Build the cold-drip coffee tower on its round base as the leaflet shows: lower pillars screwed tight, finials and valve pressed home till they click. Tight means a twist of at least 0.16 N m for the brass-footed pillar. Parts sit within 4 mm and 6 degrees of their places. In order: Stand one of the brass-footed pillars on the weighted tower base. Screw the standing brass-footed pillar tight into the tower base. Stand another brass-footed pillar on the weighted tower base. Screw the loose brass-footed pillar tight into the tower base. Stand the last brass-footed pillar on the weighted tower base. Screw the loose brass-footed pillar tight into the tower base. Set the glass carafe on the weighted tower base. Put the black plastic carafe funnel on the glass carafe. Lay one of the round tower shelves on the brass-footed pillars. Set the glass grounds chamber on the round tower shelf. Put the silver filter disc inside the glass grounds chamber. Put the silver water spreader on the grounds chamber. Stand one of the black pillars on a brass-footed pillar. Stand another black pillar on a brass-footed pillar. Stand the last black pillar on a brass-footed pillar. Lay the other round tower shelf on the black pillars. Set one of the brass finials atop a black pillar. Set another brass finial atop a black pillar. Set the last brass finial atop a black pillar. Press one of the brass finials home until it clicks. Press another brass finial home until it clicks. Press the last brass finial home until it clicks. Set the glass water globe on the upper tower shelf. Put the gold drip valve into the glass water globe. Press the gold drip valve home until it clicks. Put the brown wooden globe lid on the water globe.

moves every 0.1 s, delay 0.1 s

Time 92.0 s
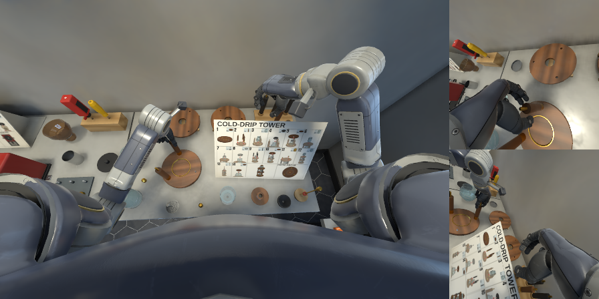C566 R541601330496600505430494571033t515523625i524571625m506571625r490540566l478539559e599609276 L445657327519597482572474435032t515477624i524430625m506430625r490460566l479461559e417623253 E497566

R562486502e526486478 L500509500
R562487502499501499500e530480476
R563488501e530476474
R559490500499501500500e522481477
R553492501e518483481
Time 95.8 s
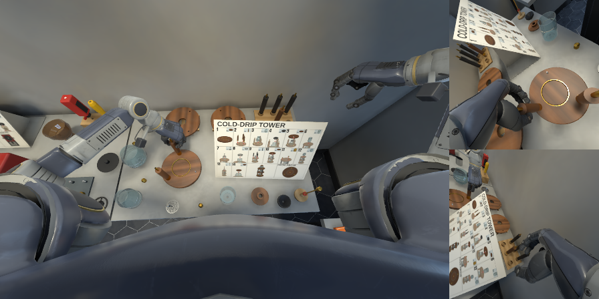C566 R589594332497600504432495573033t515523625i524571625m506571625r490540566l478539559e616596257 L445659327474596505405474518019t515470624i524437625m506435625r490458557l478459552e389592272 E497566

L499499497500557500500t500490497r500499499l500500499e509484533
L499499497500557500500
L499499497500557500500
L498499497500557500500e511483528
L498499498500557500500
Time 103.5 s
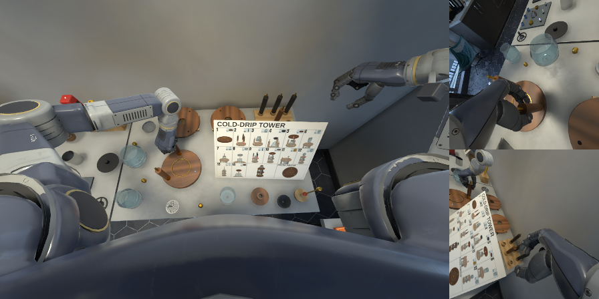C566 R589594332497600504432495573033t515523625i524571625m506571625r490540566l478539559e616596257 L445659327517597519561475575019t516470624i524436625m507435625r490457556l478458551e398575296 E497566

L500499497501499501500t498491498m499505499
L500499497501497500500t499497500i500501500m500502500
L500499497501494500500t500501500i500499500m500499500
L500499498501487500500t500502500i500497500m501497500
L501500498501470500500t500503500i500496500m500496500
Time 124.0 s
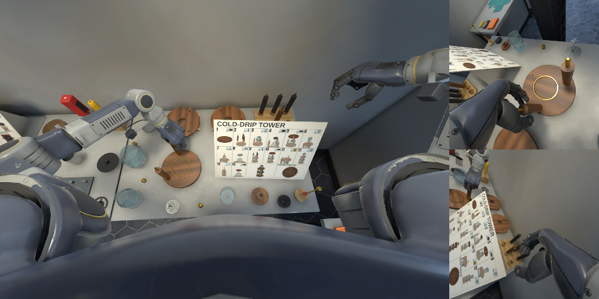C566 R589594332497600504432495573033t515523625i524571625m506571625r490540566l478539559e616596257 L446659327475596508408474529030t515476625i524431626m506431625r490460563l479461557e388587276 E497566

L500499499500490499500r500500502l500500502
Lr500500502
L500500499500500500500
Lr500500502
hold
Lt500494500i500505500m500504500
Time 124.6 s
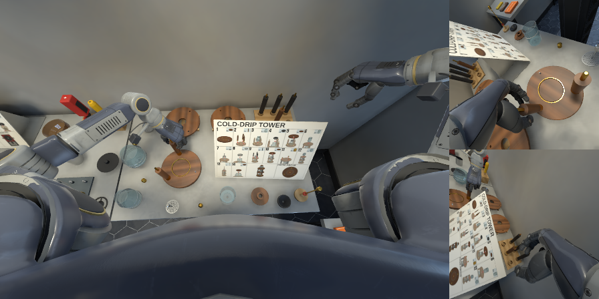C566 R589594332497600504432495573033t515523625i524571625m506571625r490540566l478539559e616596257 L446659327475597505406474521030t515476625i524431626m506431625r490460566l478461559e388588274 E497566

L499500499500501500500
Lt500494500i500506500m500504500
L500500500500502500500t500498499i500501500m500499500
L500499499500503500500t501494498i499502499m500501499r500500499
L500499499500506500500t501490497i499504499m500503499r500500497l501500497
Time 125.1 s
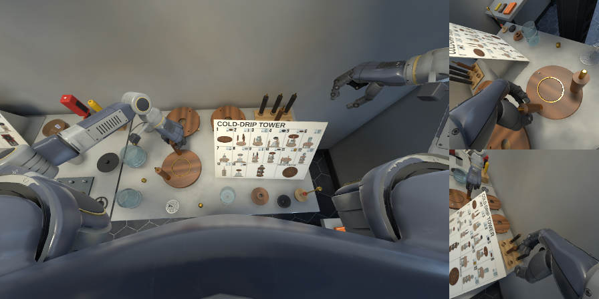C566 R589594332497600504432495573033t515523625i524571625m506571625r490540566l478539559e616596257 L446659327475597506406474523022t515472625i524436626m506434625r490460566l478461559e388588275 E497566

L500499499500511500500t501487496i499505498m500505498
L500499498500527500500t500489497r500500497e505492516
L499499497501543500500t500488497i499506498m500503499r500500497l501500498
L499499497500550500500l501500498e511487527
L499499497500552500500t499489497r500500497l500500498
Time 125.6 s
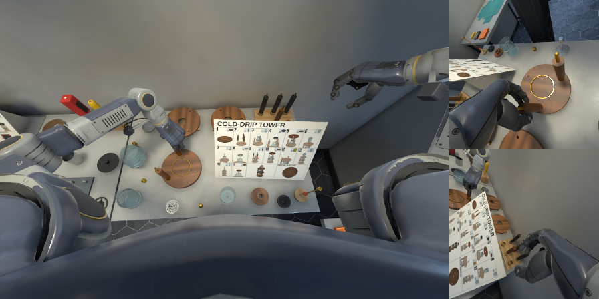C566 R589594332497600504432495573033t515523625i524571625m506571625r490540566l478539559e616596257 L445659327483597519435474571019t516470624i523436625m506435624r491460562l479461555e391583284 E497566

L498499498500552500500r500500497l500500498
L498499498500552500500e512486522
L498499498500552500500m500504499r499499497l500499498
L498499499500551500500e511486518
L498499499500551501500
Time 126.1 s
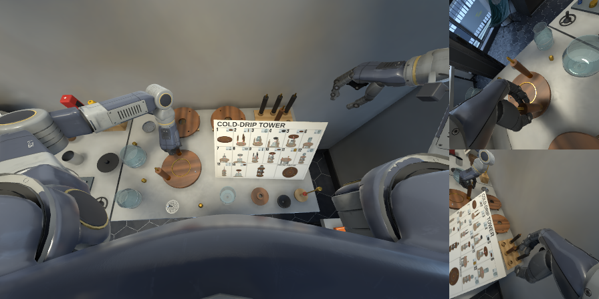C566 R589594332497600504432495573033t515523625i524571625m506571625r490540566l478539559e616596257 L445659327506597525522475594019t517470624i523436625m506436625r490459558l479460553e397577294 E497566

L498499500501548500500t497489497r500499499l500499499e506484512
L499499499500530500500
hold
Lt495490497r500499499l500499499
L500500499501500500500
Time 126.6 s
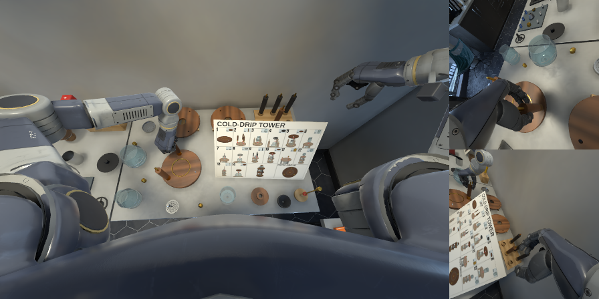C566 R589594332497600504432495573033t515523625i524571625m506571625r490540566l478539559e616596257 L445659327516597519562475575019t518470624i523436625m506436625r490458557l478459551e399572297 E497566

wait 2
Lt496492498i500504499m500503499r500499500
Lt498497500i500501500m500501500
Lt500501500i500499500m500499500r500501500
Lt500502500i500498500m500498500r500501500
Lt500503500i500497500m500496500
L499499499t500504500i500496500m500496500
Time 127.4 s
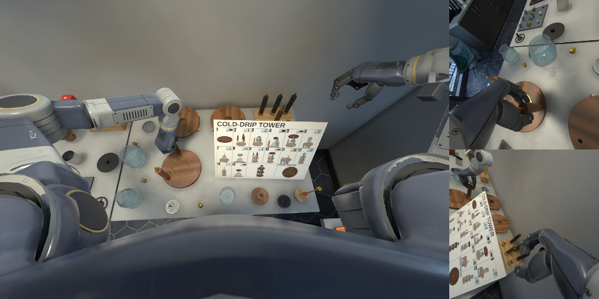C566 R589594332497600504432495573033t515523625i524571625m506571625r490540566l478539559e616596257 L445659327516597520562475574024t517473625i524434625m506434625r490458556l478458551e399572298 E497566

L499499499
Lt500503500r500501502l500501501
Lt499502499i500499500m500499500r500503503l501503503
Lr500501506l500501504
Lt498500500i500499500l500501503
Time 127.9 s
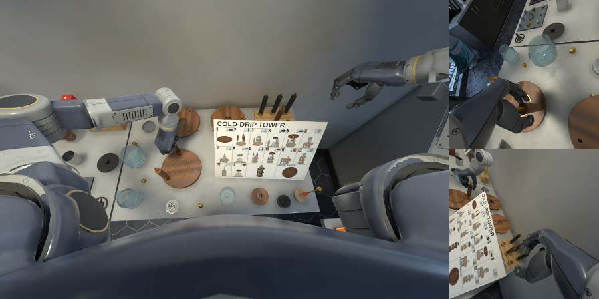C566 R589594332497600504432495573033t515523625i524571625m506571625r490540566l478539559e616596257 L445659327516597520562474574031t517477624i524430625m506430625r490461559l478460553e398572297 E497566

Lr500500504l500499504
L499499499500499500500l501501505
L499499499497492498500r500500502l501501504
L499499500495484496500r500500502
L499499500492474493500
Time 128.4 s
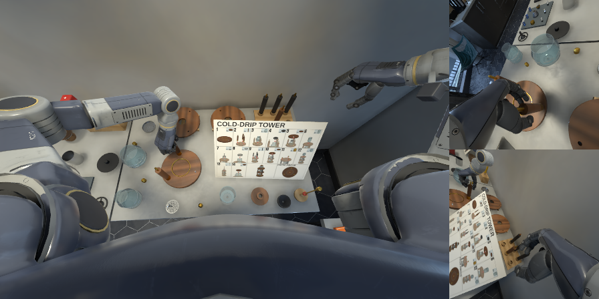C566 R589594332497600504432495573033t515523625i524571625m506571625r490540566l478539559e616596257 L445659327516597518555476580031t515476624i524430625m506430625r490460564l479461559e398573297 E497566

L499499499491466490500r500500502
L498499499491462487500e487515479
L497500498493460485500
L498500498495460484500
L498500497497460484500e483523456
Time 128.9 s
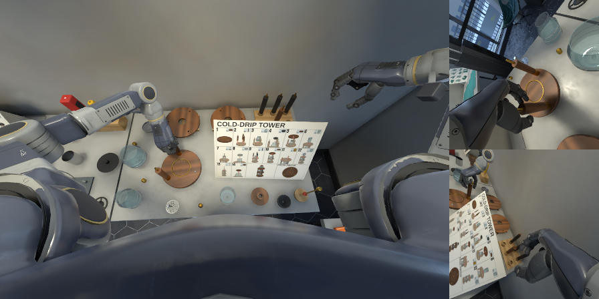C566 R589594332497600504432495573033t515523625i524571625m506571625r490540566l478539559e616596257 L445658327528594519480486597031t515476624i524430625m506430625r490460566l479461559e391584282 E497566

L499500496501460484500
L499500496504460484500e488526438
L499500495506460484500e496528431
L499501494508460486500e507530425
L499502493510461488500r500500499e518530423
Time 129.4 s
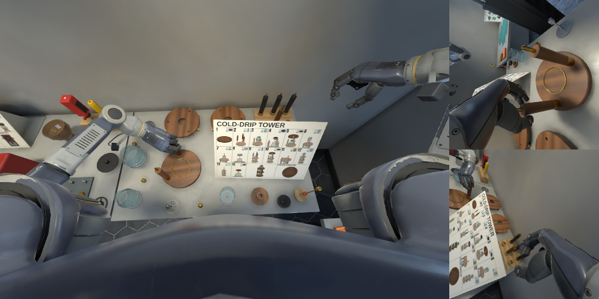C566 R589594332497600504432495573033t515523625i524571625m506571625r490540566l478539559e615596257 L445658327528583549416497554031t515476624i524430625m506430625r490460566l479461559e387598248 E497566

L499503494511463489500e526526429
L501502497510471492500r499500500e520512448
L503499499508480495500e508498470
L502499499504490498500
hold
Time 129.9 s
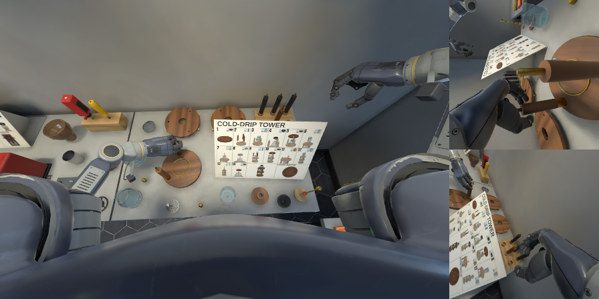C566 R589594332497600504432495573033t515523625i524571625m506571625r490540566l478539559e616596258 L445658327509571570401504510031t515476624i524430625m506430625r490460566l479461559e395604225 E497566

L500500498r501500500
L500500498500500500500
hold
hold
Lt500495500i500504500m500503500
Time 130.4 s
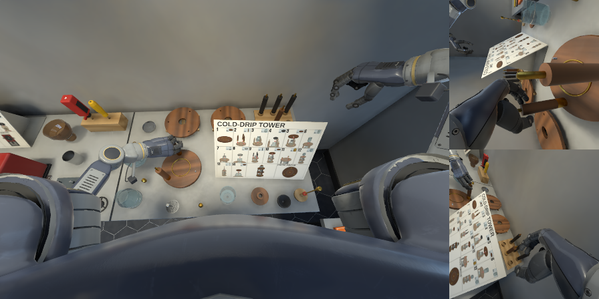C566 R589594332497600504432495573033t515523625i524571625m506571625r490540566l478539559e616596258 L445658327509571570401504509031t515476624i524430625m506430625r491460566l479461559e395604224 E497566

Lt500489500i500511500m500511500
Lt501488497i499505499m500504499r500500499
Lt502473490i498511496m500511495r500500497l500500498
Lt505459479i497517493m499516491
Lt506457476i497521491m499520490r500500497l501500497
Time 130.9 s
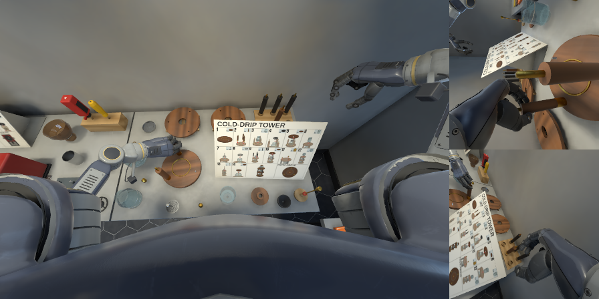C566 R589594332497600504432495573033t515523625i524571625m506571625r490540566l478539559e616596257 L445658327509571570400503509018t515469624i523435624m506436624r491460564l479461558e395604224 E497566

Lt506458476i497523491m499521490r500500497
Lm500522490l501499498
Lr499500497l500500498
Lt507458476l500500498
Lr500500497l500500498
hold
Lr500499498l500499498
